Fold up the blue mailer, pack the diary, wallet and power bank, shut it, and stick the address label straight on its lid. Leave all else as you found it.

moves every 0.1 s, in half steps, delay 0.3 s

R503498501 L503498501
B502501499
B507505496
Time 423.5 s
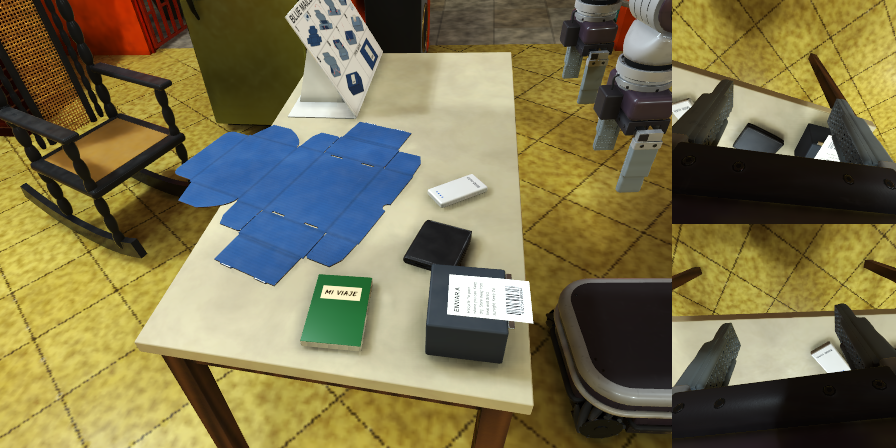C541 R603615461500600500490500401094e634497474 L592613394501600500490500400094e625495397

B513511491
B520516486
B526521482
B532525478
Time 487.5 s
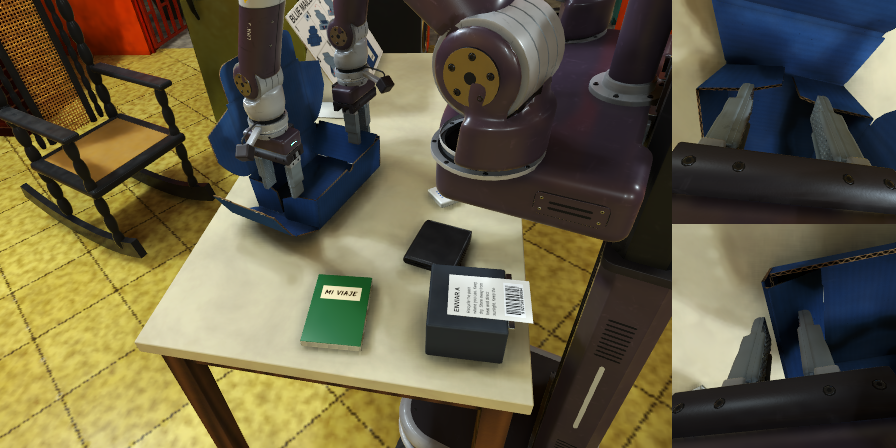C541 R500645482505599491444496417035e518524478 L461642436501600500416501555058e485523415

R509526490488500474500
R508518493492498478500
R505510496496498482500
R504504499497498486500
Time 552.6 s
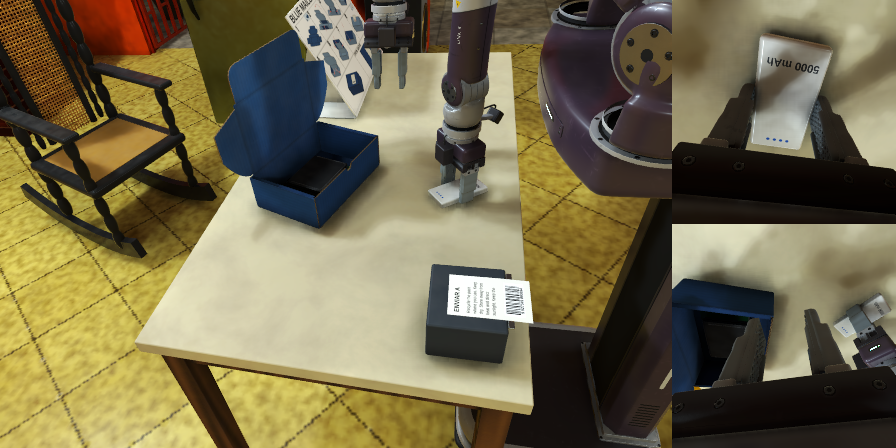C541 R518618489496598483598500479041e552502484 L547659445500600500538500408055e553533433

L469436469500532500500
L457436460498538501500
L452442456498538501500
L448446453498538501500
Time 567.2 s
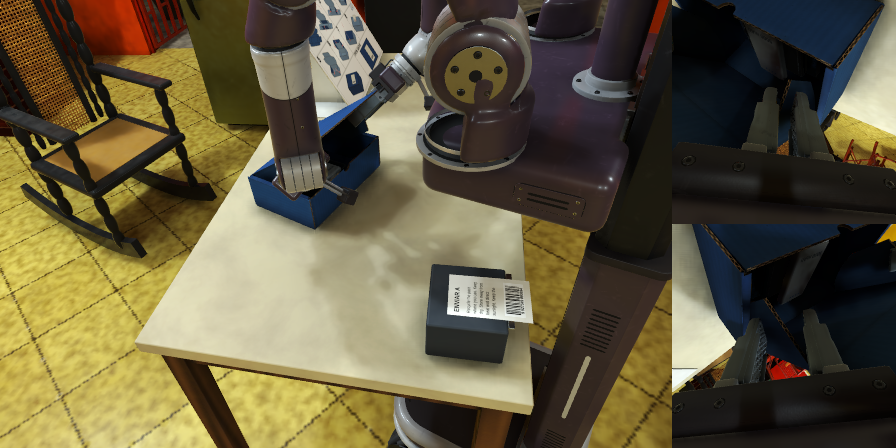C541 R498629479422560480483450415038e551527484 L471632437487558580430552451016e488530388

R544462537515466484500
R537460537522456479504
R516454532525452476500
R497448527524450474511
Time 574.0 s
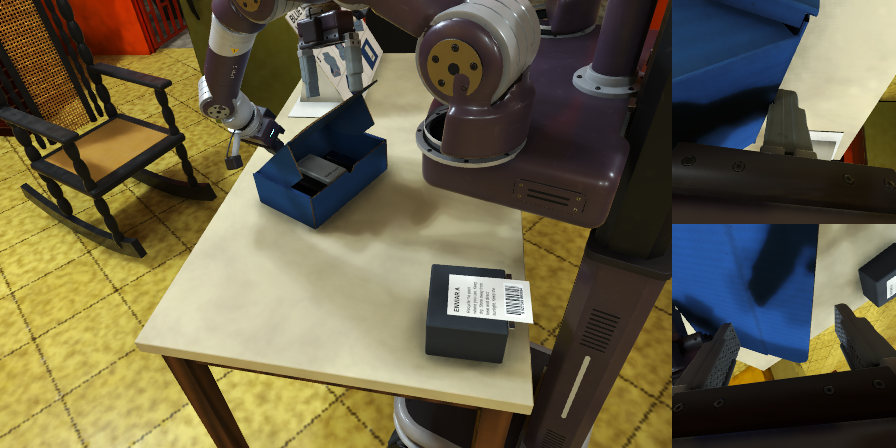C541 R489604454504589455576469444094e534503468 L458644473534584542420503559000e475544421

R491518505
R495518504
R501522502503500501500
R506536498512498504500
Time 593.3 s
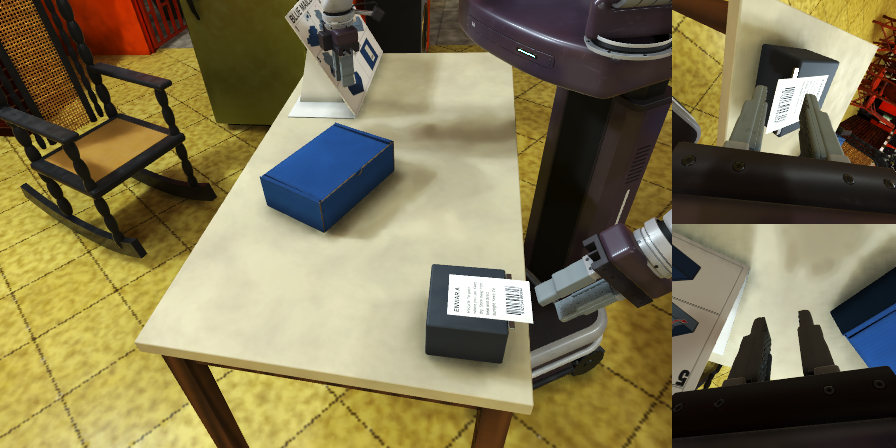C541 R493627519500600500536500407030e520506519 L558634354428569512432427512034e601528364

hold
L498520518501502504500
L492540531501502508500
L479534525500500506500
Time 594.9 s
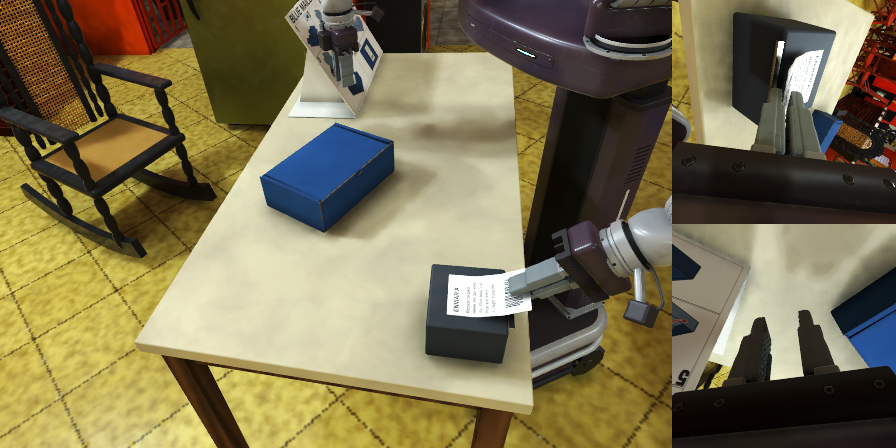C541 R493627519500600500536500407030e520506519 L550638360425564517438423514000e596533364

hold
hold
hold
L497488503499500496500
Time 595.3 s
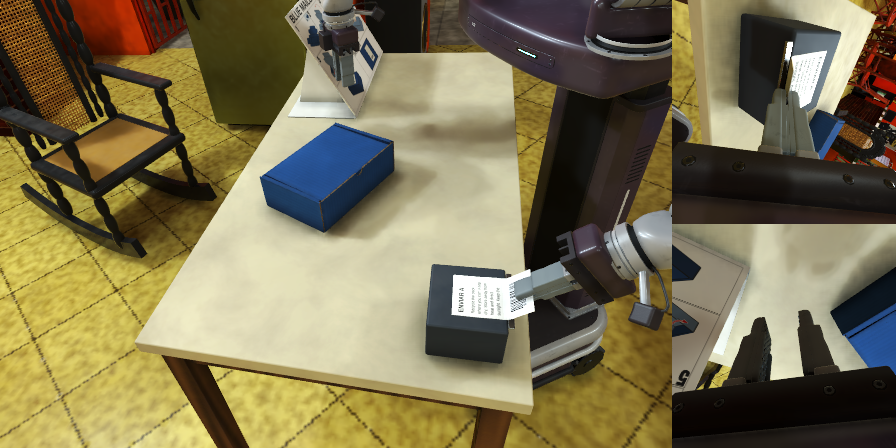C541 R493627519500600500536500407030e520506519 L551639360425564517437423514000e597534363

L493476505497500493500
L485464506498500490500
L481456507498500488500
L478450508497500486500
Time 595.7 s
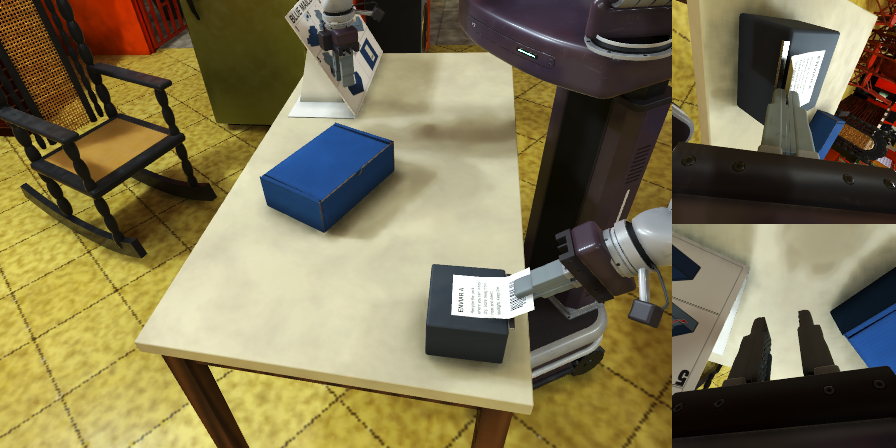C541 R493627518500600500536500407030e520506519 L550637360427566516435425515000e595530365

L475446507498500488500
L479442506499500496500
L485440506502500506500
L495442504503502514500
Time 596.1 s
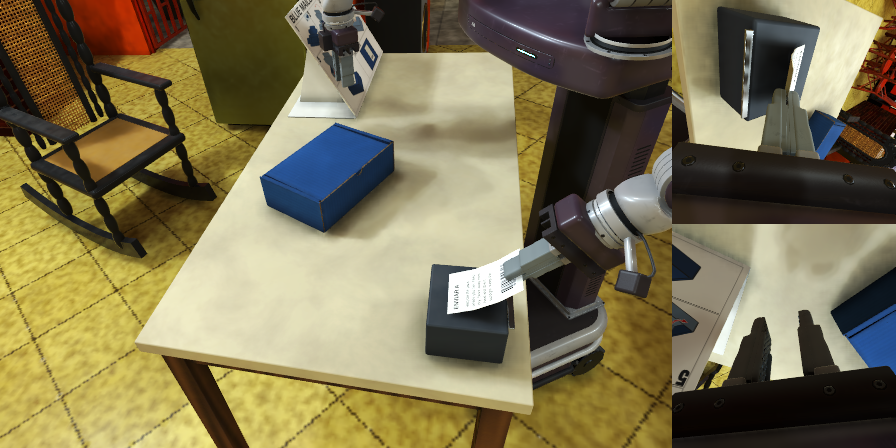C541 R493627519500600500536500407030e520506519 L545626361434573514428432516000e589517371

L498444505504502518500
L486454514503504514500
L467460527503506507500
L447458547502510506500
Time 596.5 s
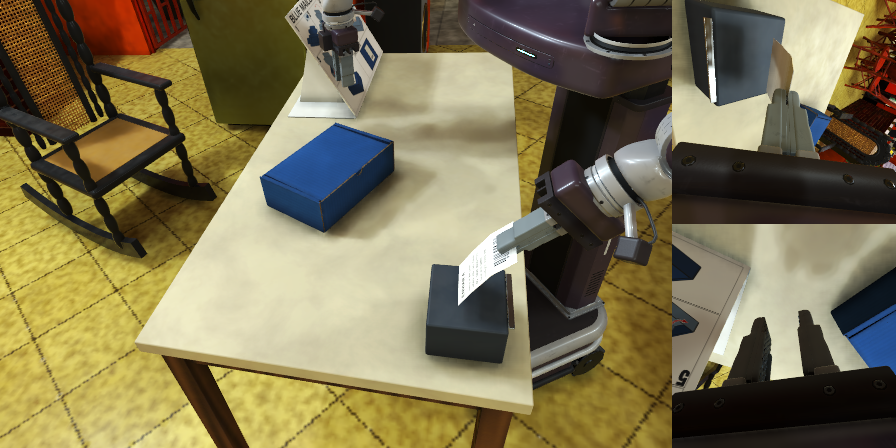C541 R493627519500600500536500407030e520506519 L543614362428568516433427515000e591510376

L431450562503512507500
L427450572503514507500
L426454577503514507500
L428466580503514507500
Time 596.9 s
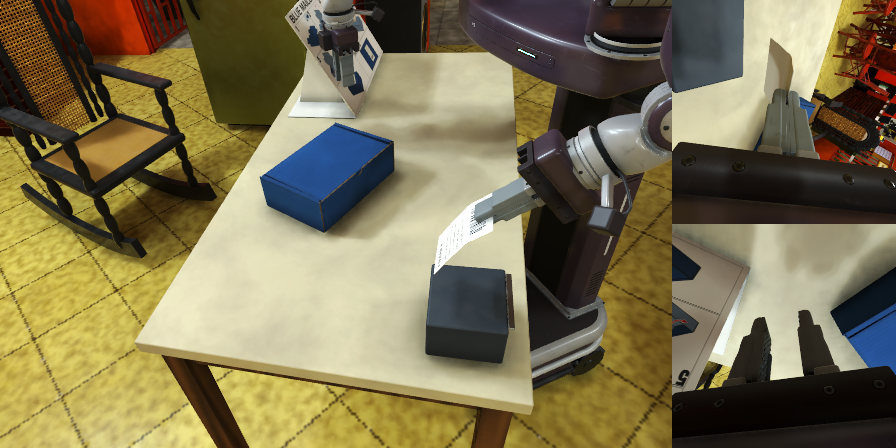C541 R493627519500600500536500407030e520506519 L532605371426564521438423518000e585504383

L430478586504514509500
L436488590504514509500
L441494595504514509500
L447500599503514507500
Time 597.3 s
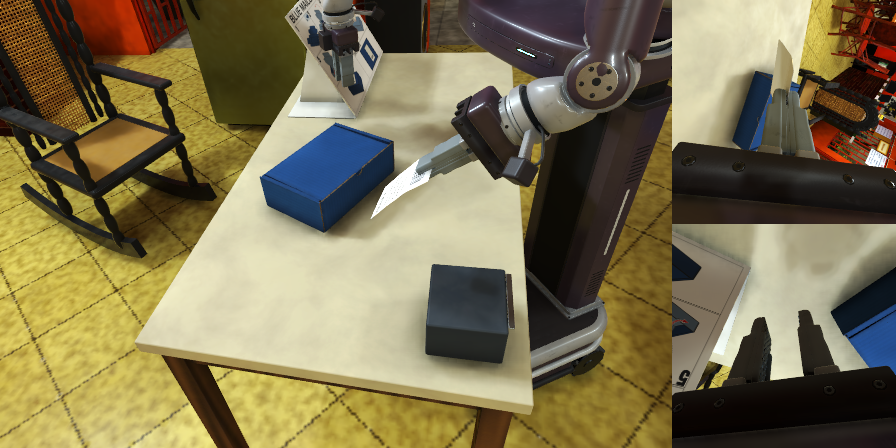C541 R493627519500600500536500407030e520505519 L516598388426560530444420522000e576500393

L452506601503514507500
L459514603504514509500
L466522602505514509500
L476532601505514507500
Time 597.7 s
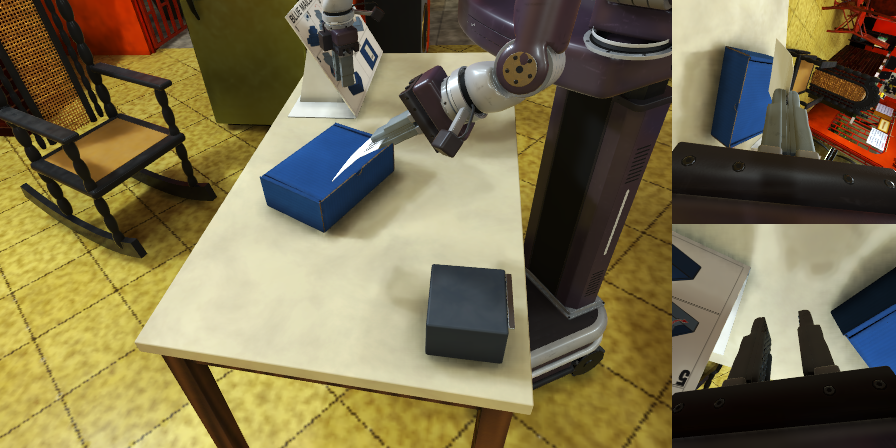C541 R493627519500600500536500407030e520505519 L504598409427556539450417526000e567501402

L481538597505514507500
L486544595505514507500
L491548589505512507500
L494540570502510506500
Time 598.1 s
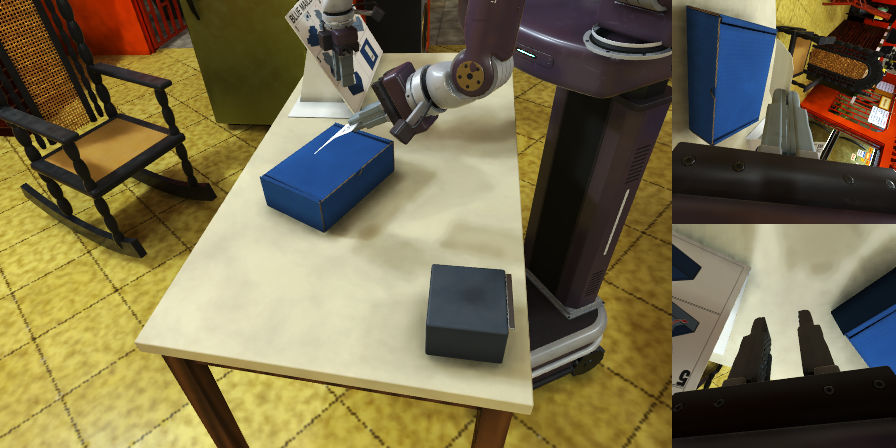C541 R493627519500600500536500407030e520505519 L497605430428551548458414528000e556509410

L499530549501508504500
L503516526
hold
hold
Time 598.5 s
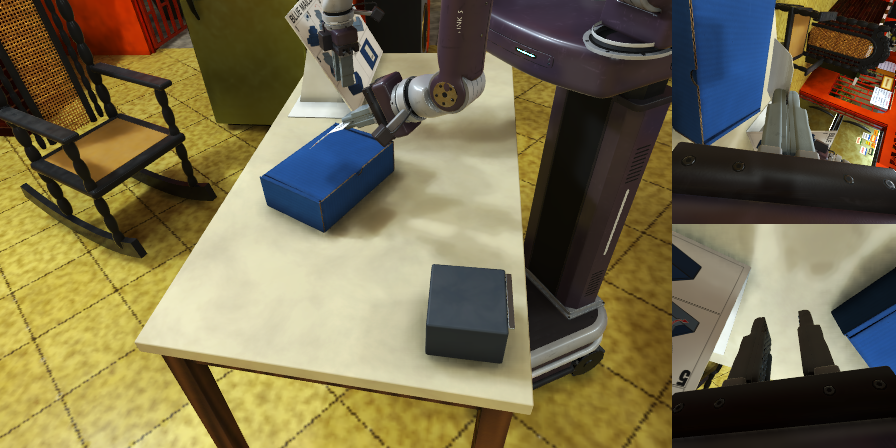C541 R493627519500600500536500407030e520505519 L495613446431547554463412529000e548518417

hold
L502500499
hold
L502500499
L501500497
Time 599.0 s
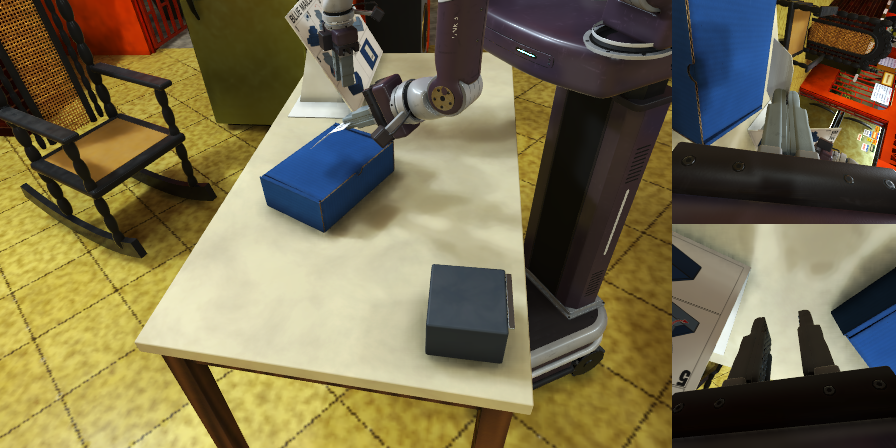C541 R493627519500600500536500407030e520505519 L496614447431547555463412529000e547519418

hold
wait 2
L496504508
L489510517
L480518527
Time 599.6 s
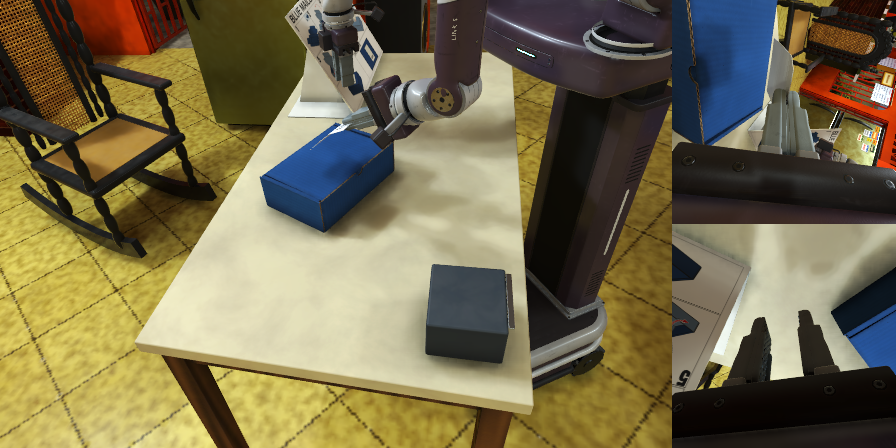C541 R493627519500600500536500407030e520505519 L495614447431547555463412529000e547519418

L474522533501500502500
L470524535
L474526533
L482528522500500500500
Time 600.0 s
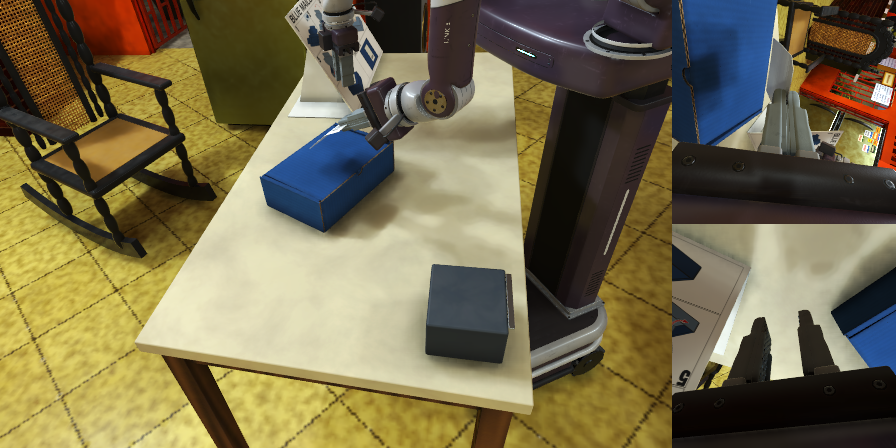C541 R493627519500600500536500407030e520505519 L492618451431547555463412529000e544523422

L493528509
L505526496
L515528490
L517528487
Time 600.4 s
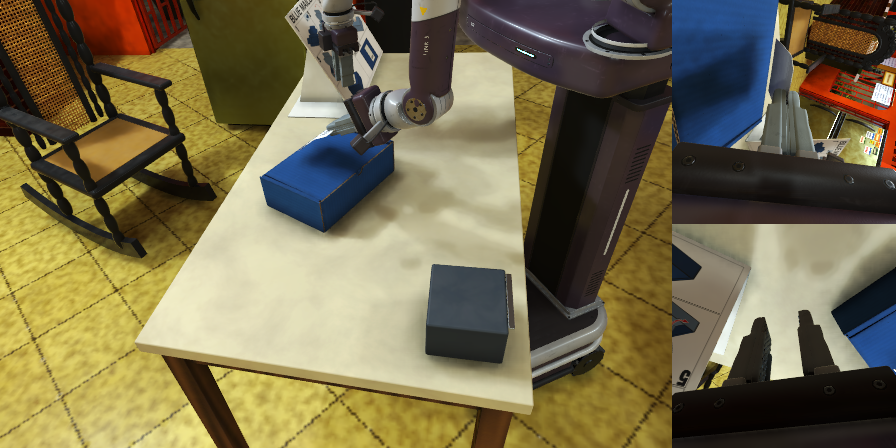C541 R493627519500600500536500407030e520505519 L487624457431547555464412529000e540530426

L515528488
L514530491
L512530491
L511530494
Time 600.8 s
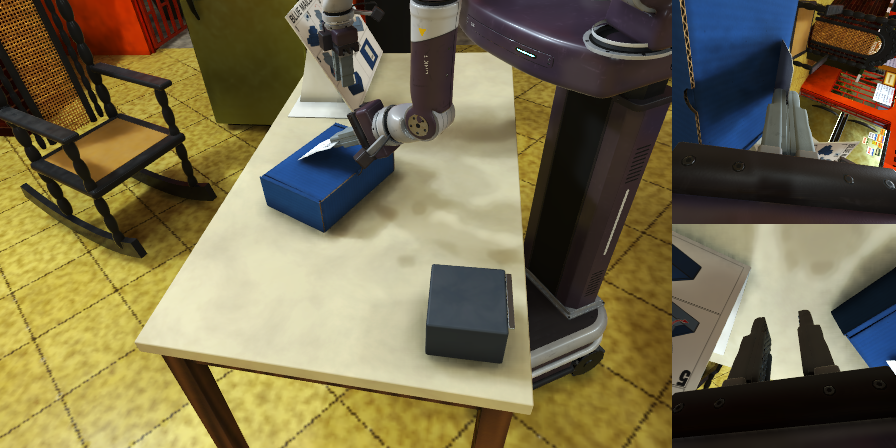C541 R493627519500600500536500407030e520505519 L489630455431547555464412529000e539536424

L507526495
L506514498
hold
hold
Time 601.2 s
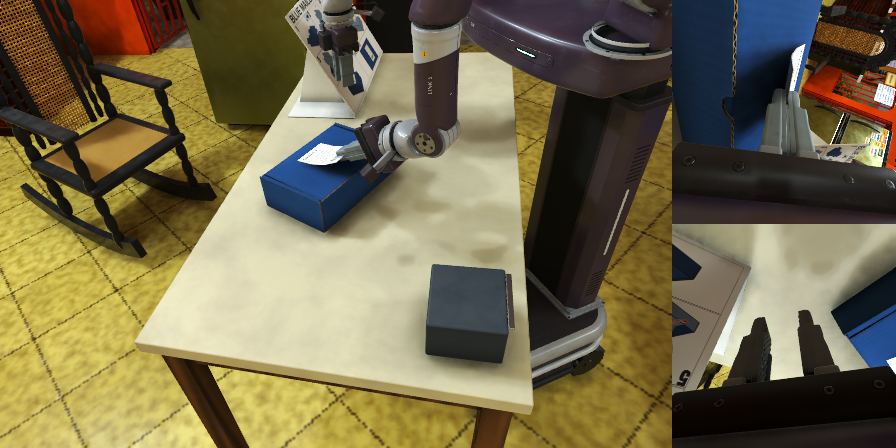C541 R493627519500600500536500407030e520505519 L491637454431547555464412529000e538542422

hold
hold
L498492501495500493515
L497486503491500488500
L497488503491500488500
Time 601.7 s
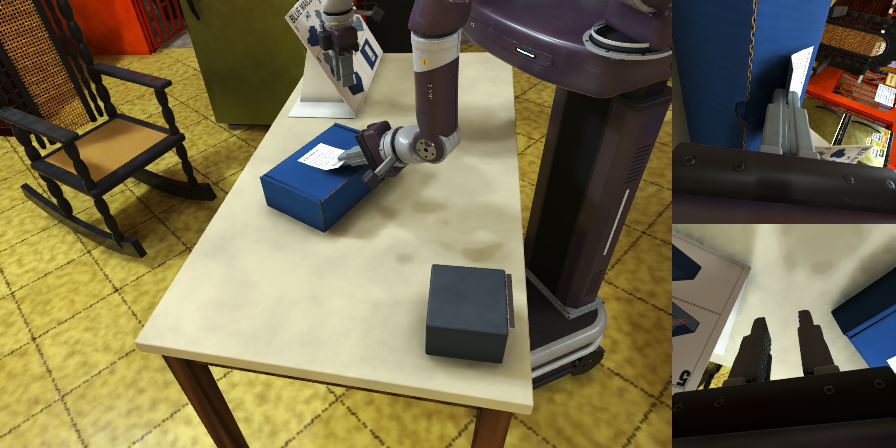C541 R493627519500600500536500407030e520505519 L491638454431547555464412529000e538543422

L501494502492500490500
L509500495489500489500
L517500487488500485500
L523496483487500481500
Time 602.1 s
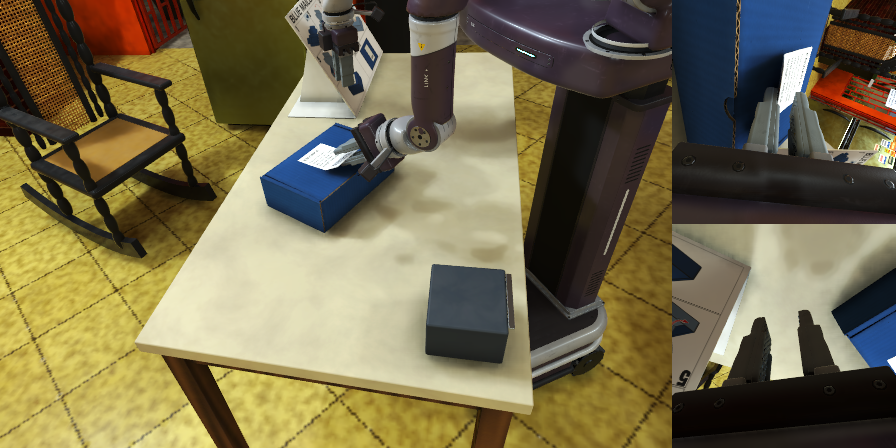C541 R493627519500600500536500407030e520505519 L490637454434554552457416534015e538536425

L527490481485500482500
L522480483486500484500
L512476491488500485485
L487494511496502495500
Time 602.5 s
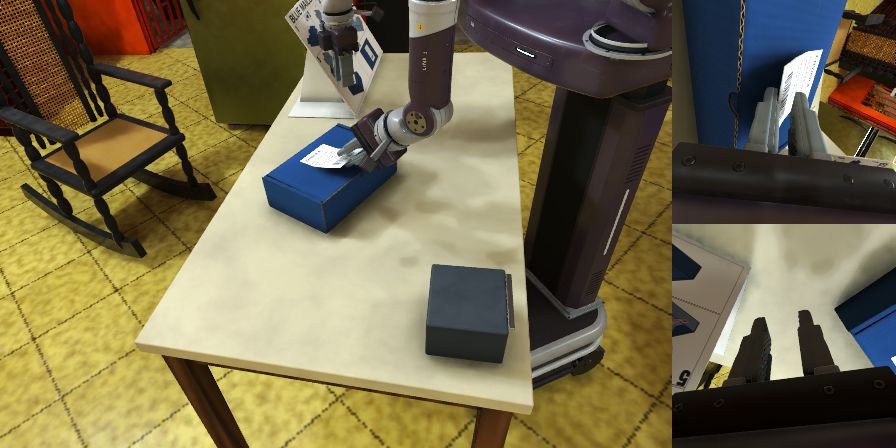C541 R493627519500600500536500407030e520505519 L494636451441566547448425541015e540529425

L467516527504502505500
L474526522
L490524508
L502518499
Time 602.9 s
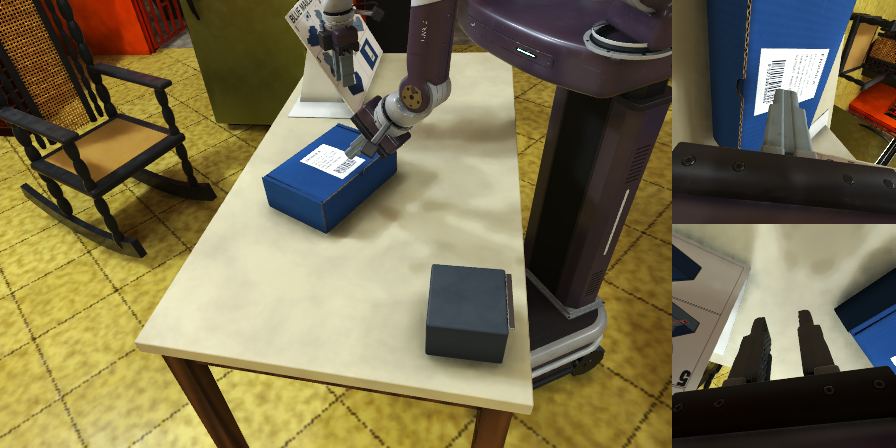C541 R493627519500600500536500407030e520505519 L493635452446572543444431545000e540527428

L504512499
L504508499
L502504499
L500502500
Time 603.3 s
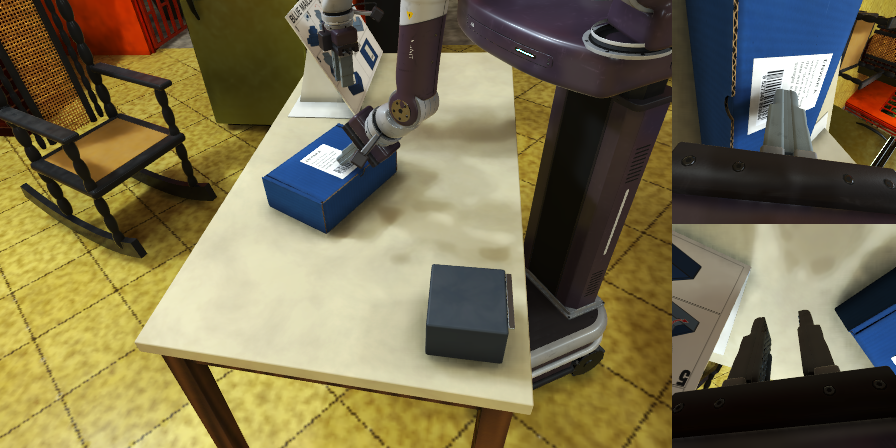C541 R493627519500600500536500407030e520505519 L491640454445571544445429545000e538531429

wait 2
L500504500
hold
L498496501
L494486507
L477486519
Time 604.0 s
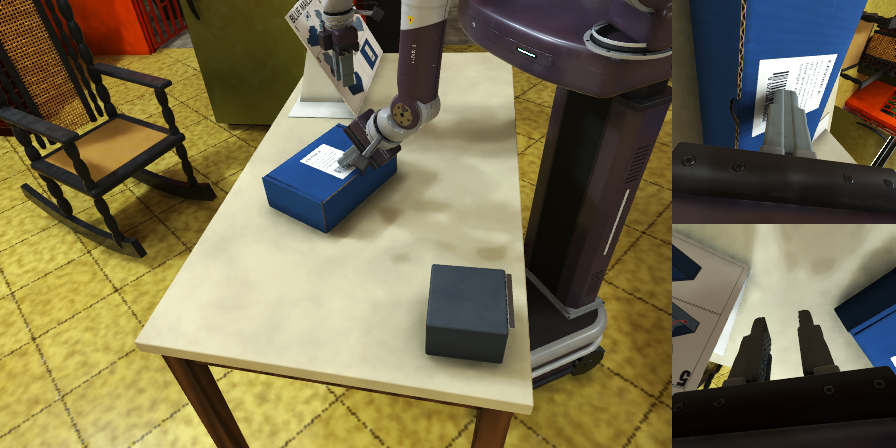C541 R493627519500600500536500407030e520506519 L491640454445571545445429544000e538532428

L468496529
L476506522
L492510507
L502508499
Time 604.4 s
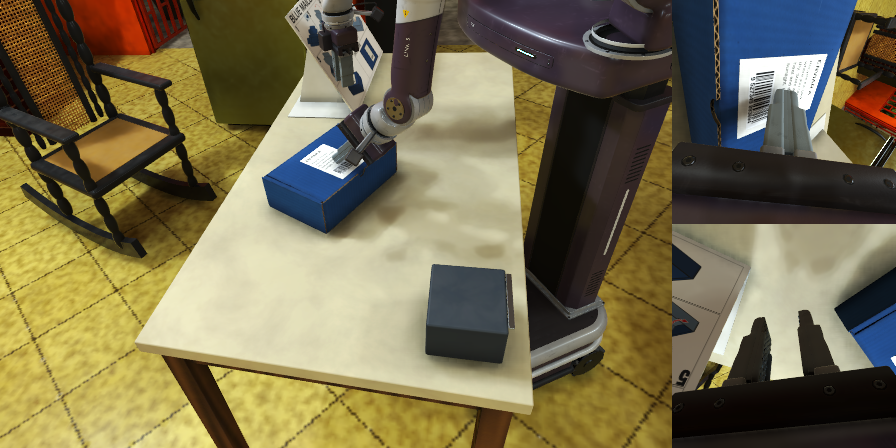C541 R493627519500600500536500407030e520505519 L486639457445571544445429544000e538531432

L503506497
L502498499
L495488504
L477488519500500500500
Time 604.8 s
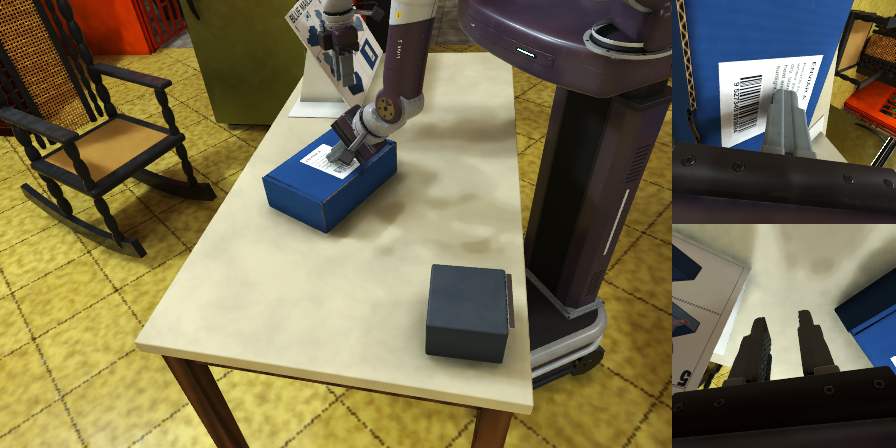C541 R493627519500600500536500407030e520505519 L485640458445570545445429544000e537533432

L464494530
L476504522
L492510507
L502510499
